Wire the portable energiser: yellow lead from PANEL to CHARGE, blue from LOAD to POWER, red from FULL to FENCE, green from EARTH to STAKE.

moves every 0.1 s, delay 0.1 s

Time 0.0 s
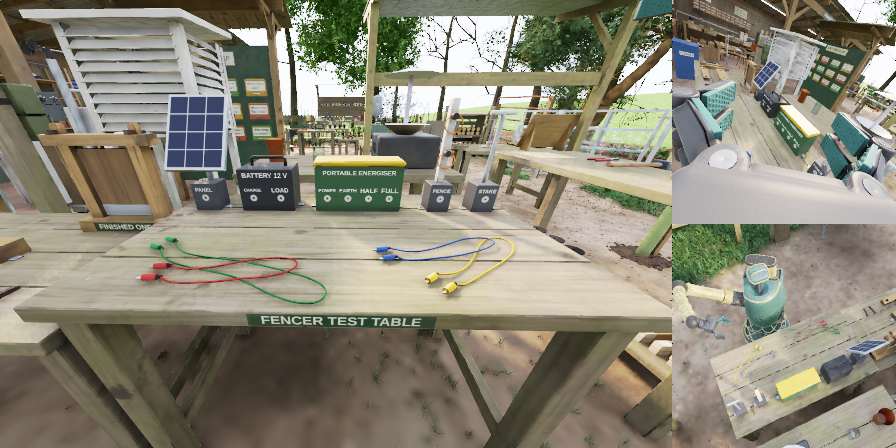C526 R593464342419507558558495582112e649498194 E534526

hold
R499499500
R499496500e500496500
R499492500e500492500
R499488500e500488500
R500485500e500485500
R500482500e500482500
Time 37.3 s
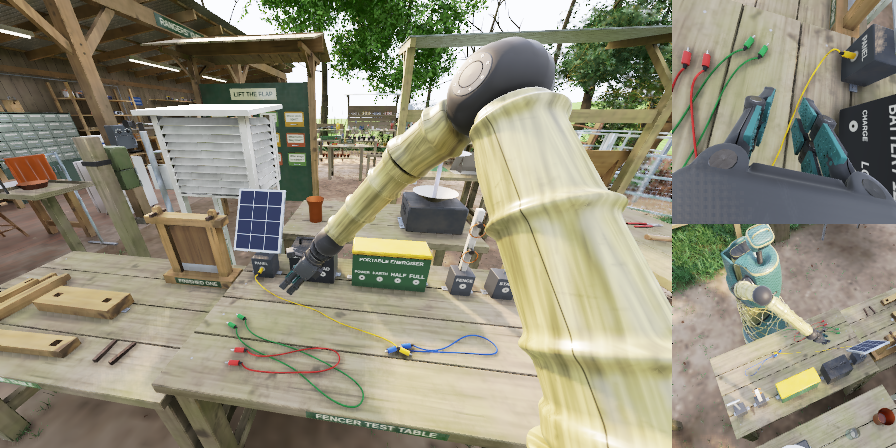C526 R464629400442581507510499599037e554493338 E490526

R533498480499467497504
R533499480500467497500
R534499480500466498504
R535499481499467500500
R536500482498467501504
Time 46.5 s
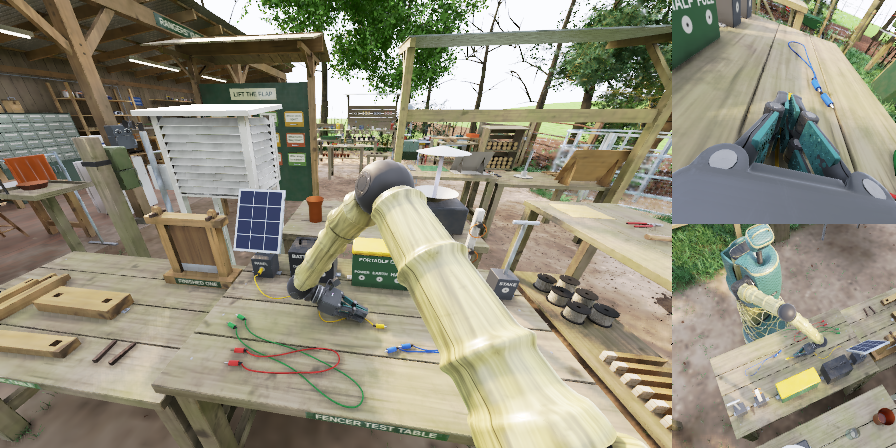C526 R520655392591537484483500402003e524535361 E490526

Re499501500
hold
hold
hold
R499500499500500500521
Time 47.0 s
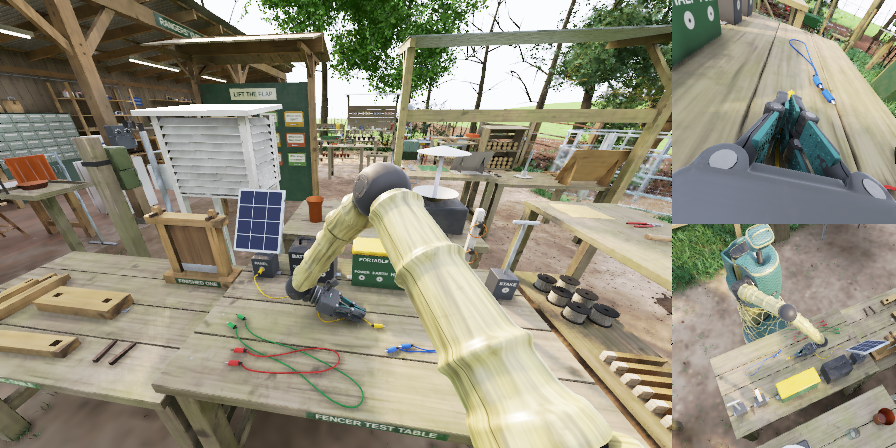C526 R519655392591538484483500402003e523535361 E490526

hold
R500500500
hold
R501498500500500500506
R501493499
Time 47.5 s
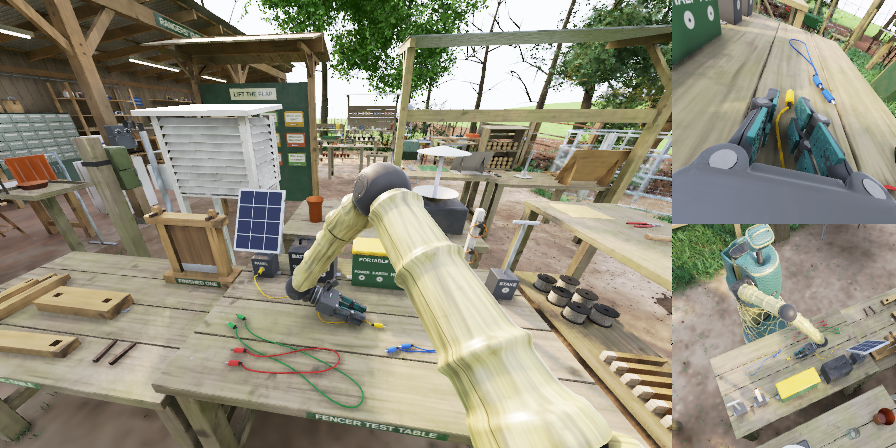C526 R519655392591538484483500402027e523535361 E490526

R504488499500500500511
R510484498
R516484497500500500513e514485497
R519489496e516488498
R518494497500500500513e513492499
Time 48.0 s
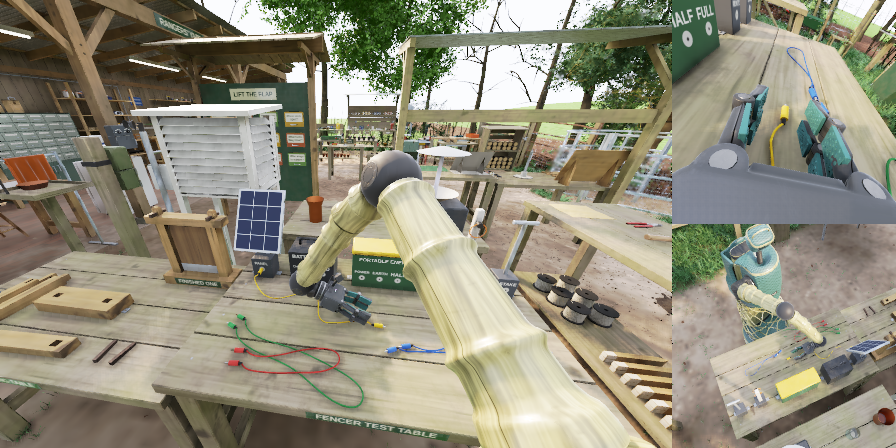C526 R524649391591538484483500401053e527529360 E490526

R513497498e508494499
R508498498e505497500
hold
hold
hold
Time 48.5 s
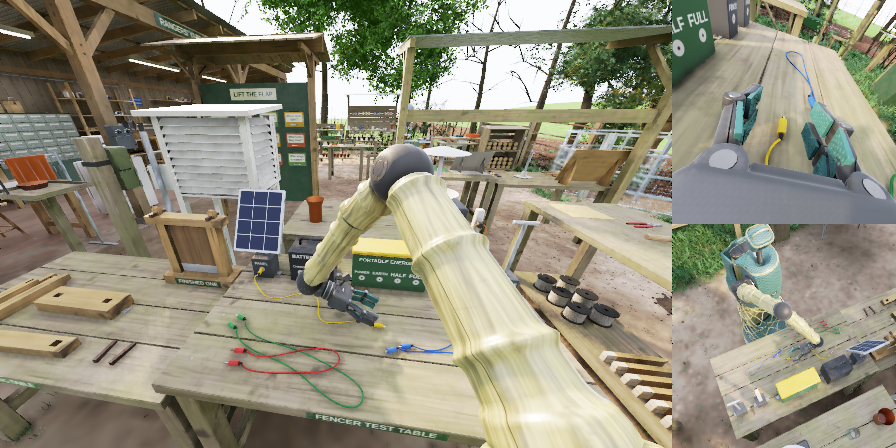C526 R529647390591538484483500401064e531526359 E490526

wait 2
R502503497500499500461
R504508495
R505512493500499499500
R505515494500499500500
R503515496500499500500
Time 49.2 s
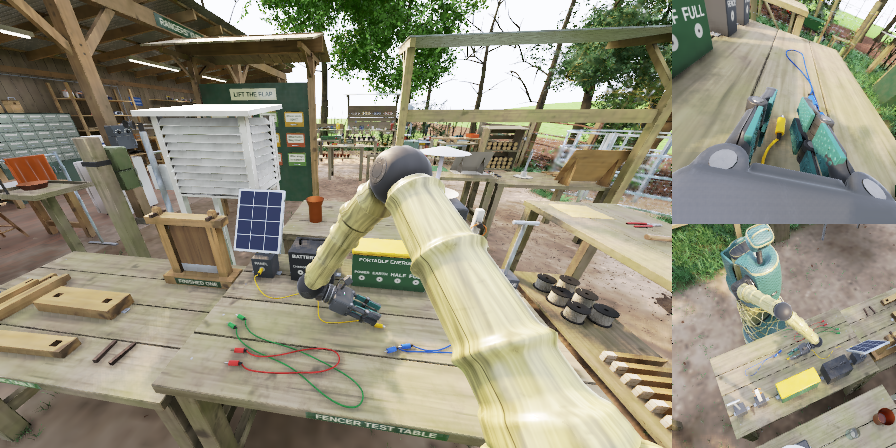C526 R531651388592537485484500401025e531528360 E490526

R502513498e500510504
R500510499e501509504
R500507500
hold
hold
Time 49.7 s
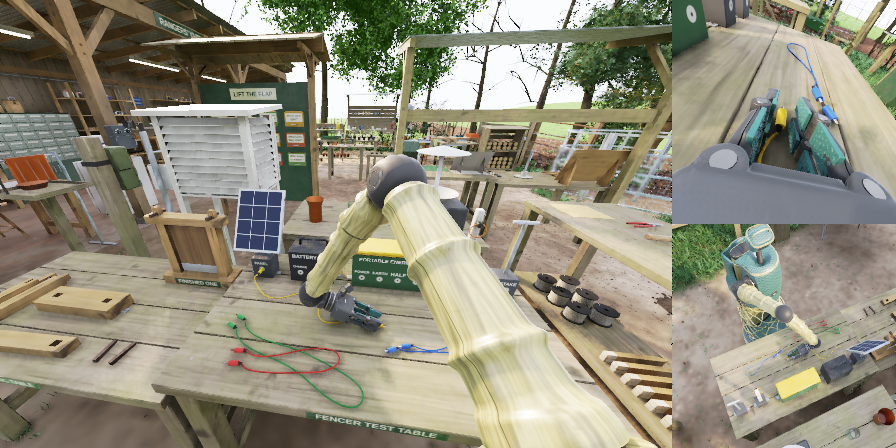C526 R531656388592537486485500401025e530531361 E490526

hold
hold
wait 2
R500502500500500501490
R500501500500500501490
R501501500500500501490
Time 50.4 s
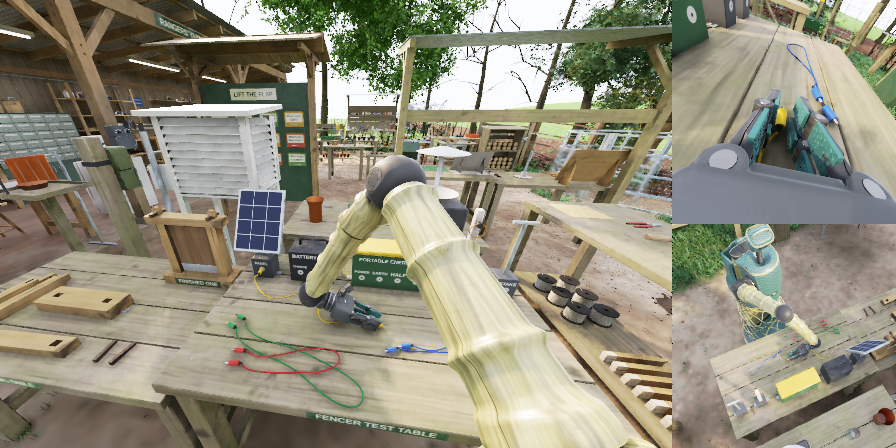C526 R531656388592537486485500401016e530532361 E490526

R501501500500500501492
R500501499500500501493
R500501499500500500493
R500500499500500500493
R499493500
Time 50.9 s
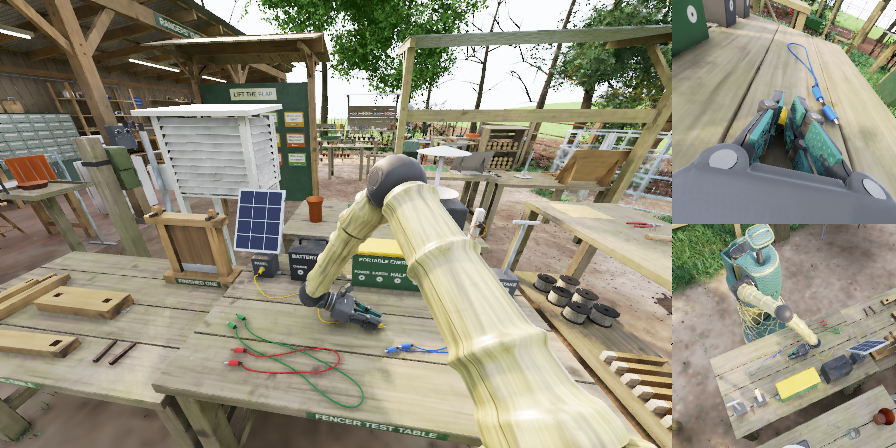C526 R531656388592537486485500401013e530531361 E490526

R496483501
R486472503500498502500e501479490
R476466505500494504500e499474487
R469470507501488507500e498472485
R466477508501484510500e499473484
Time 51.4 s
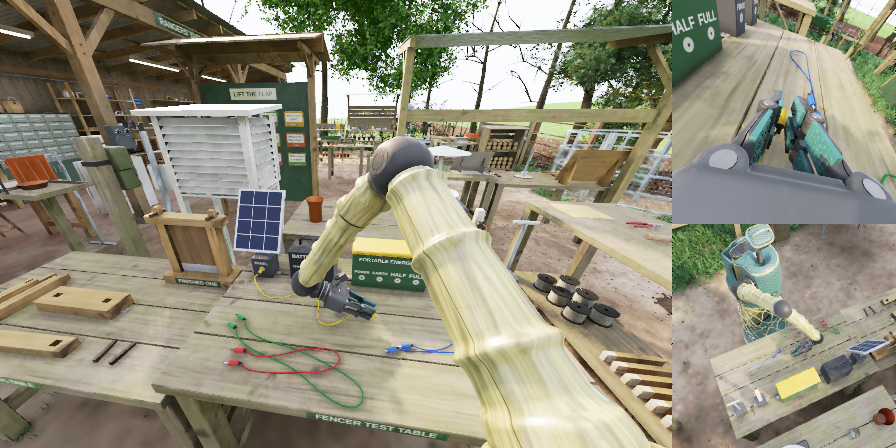C526 R524644389591541492491500400014e530523357 E490526

R467484509500481511500e500477486
R468488510499479510500e502480488
R469492510499479509500e502484490
R469495510498478507500e501487491
R469496511498478506500e499490493
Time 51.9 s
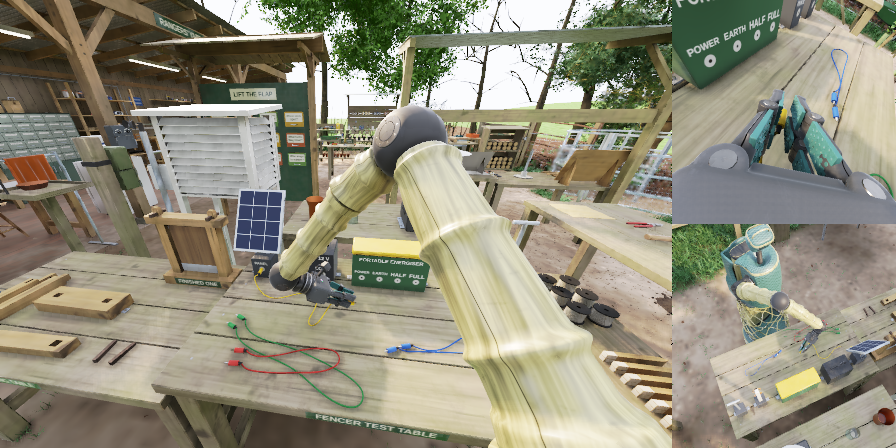C526 R507637394579557523528500404013e530511350 E490526

R468497512498478504500e497492494
R468498512499477503500e494494494
R468500512500477501500e492495494
R468500512501477500500e489497495
R468501513502477499500e486498495
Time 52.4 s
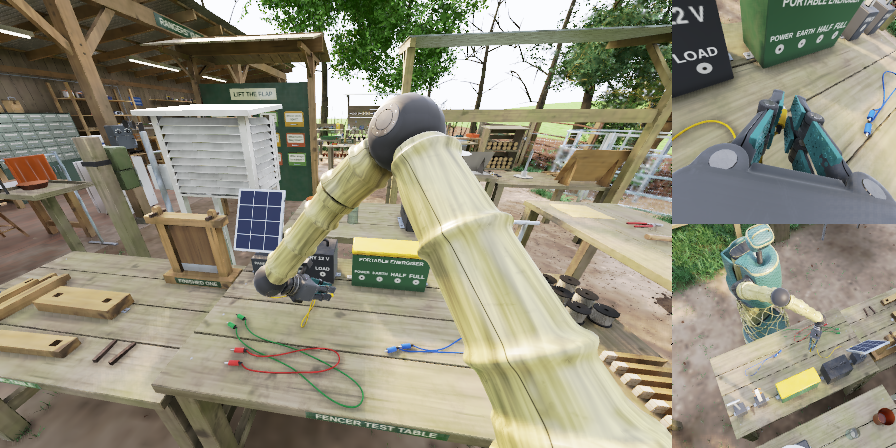C526 R488636401559561554568500426013e526507346 E490526

R469502513503478497500e483499495
R469503513505478496500e480501495
R469505513506478496500e478503495
R469506514508478496500e478505495
R470508516510479497500e477509497
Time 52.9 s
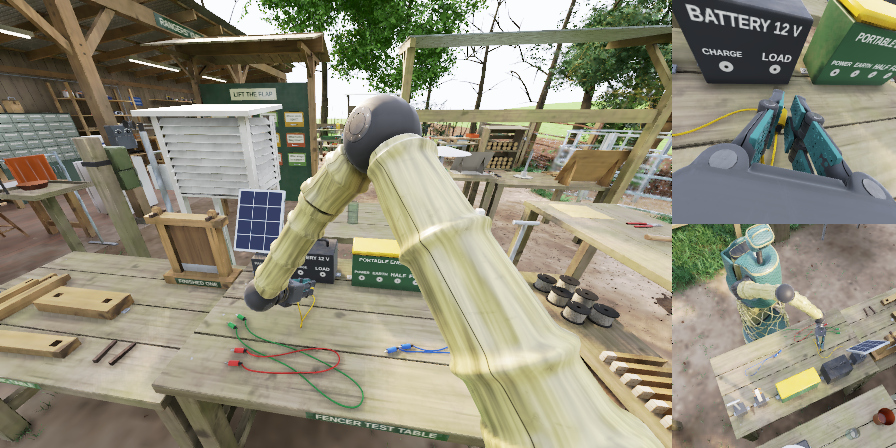C526 R472638407538553576589499455013e518508344 E490526

R472510519510480497500e476513499
R475513524510482497500e479518504
R478515527509485498500e482523508
R487514525506492499500e489521509
R495511520503497500500
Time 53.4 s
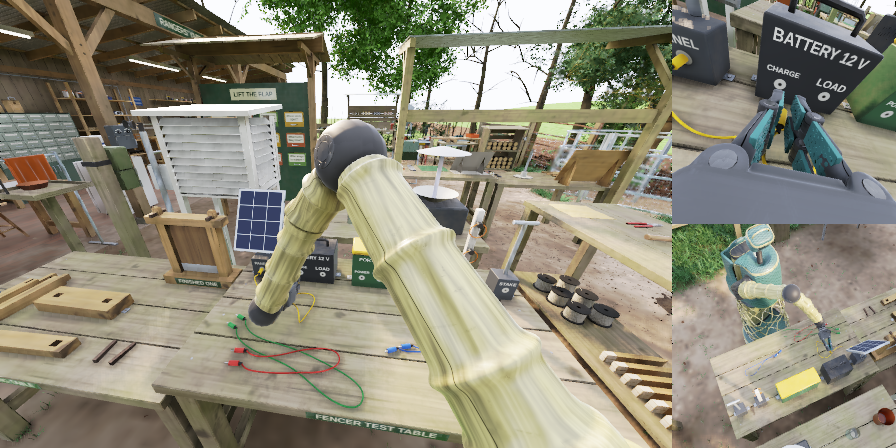C526 R458644419514538592599499485013e506516345 E490526

R500506511
hold
hold
R500500500
hold
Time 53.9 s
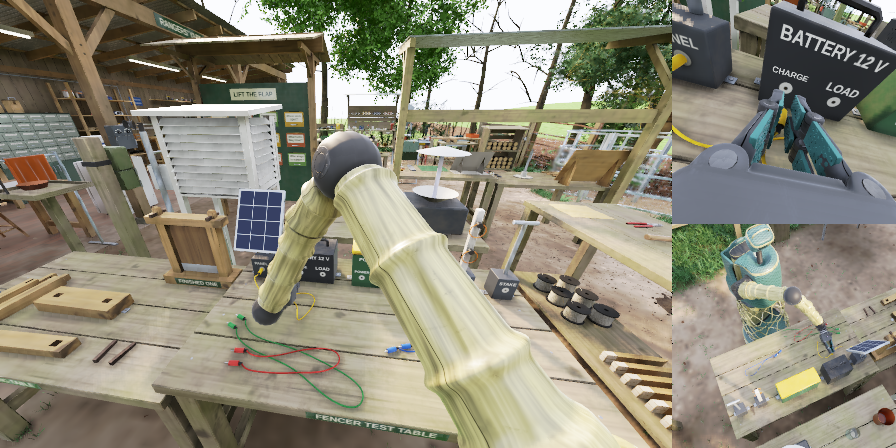C526 R458646423513536592599500486013e505520347 E490526

hold
hold
R501499504
R501499509500499500500
R502499513500498500500
R503499515500497500500
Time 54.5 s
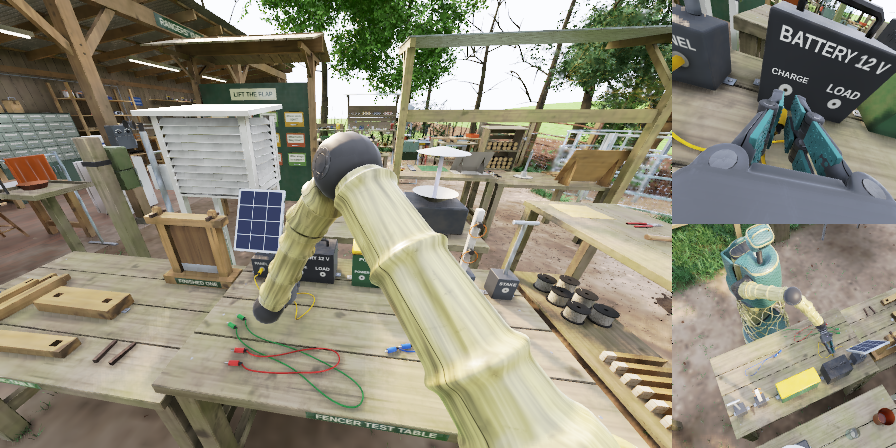C526 R458646425512536592599500487013e506520347 E490526

R503499514500496500500
R502500512500497500500e510502505
R501500509
R501500507500499500500
hold
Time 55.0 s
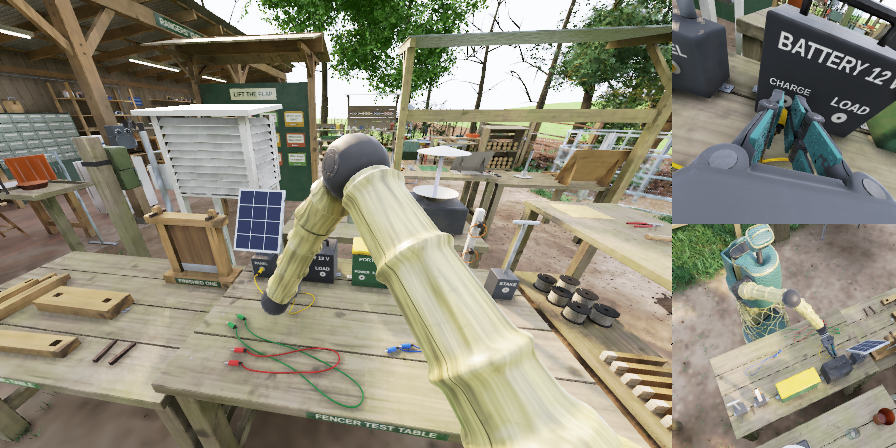C526 R459646432508536593600500491013e509521349 E490526

hold
hold
hold
hold
R500499502
R501499504
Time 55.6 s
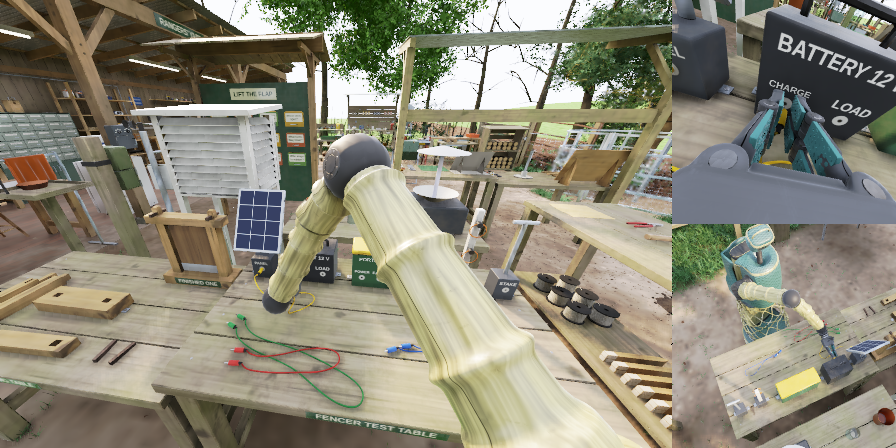C526 R459646432508536593600500492013e509521349 E490526

R501500505
R501500506
R501500506
R501500507
R501500509
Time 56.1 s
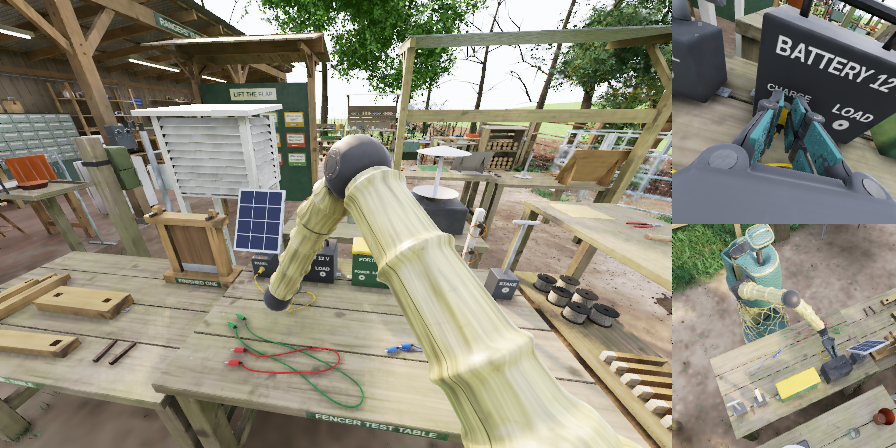C526 R460645435508537593600500492013e510522350 E490526

R502500510
R502500512
R502499514
R502499514
hold
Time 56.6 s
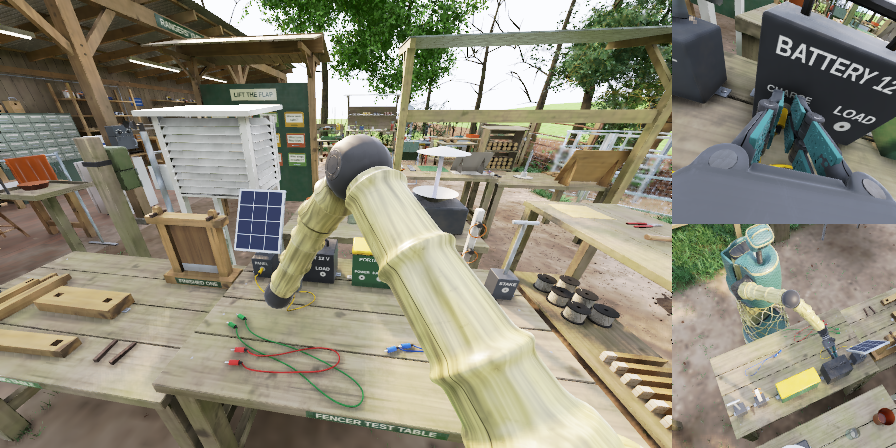C526 R460645437508538592600500492013e511522351 E490526

hold
hold
hold
R501500506
R501500503
R500500501
